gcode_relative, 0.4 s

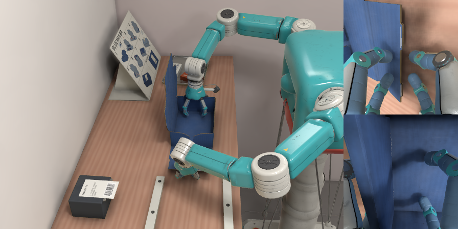R 475 -133 914, 0 -5 -100, 73 69 -3, 80, tips 0 -47 123, 47 0 123, 0 47 123, -47 0 123. L 485 243 917, -1 -54 -84, -69 61 -39, 34, tips 0 24 123, 24 0 123, 0 -23 123, -24 0 123. Base. Camera 411 1330 1928, 9 -81 -58, -100 -8 -4

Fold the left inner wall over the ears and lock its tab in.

T1 G91 G1 X-0.4 Y1.0 Z-14.9 A0.0 B0.0 C0.0 S79.6
T2 G91 G1 X-0.1 Y-0.3 Z-2.0 A-0.6 B0.2 C-0.1 S34.0
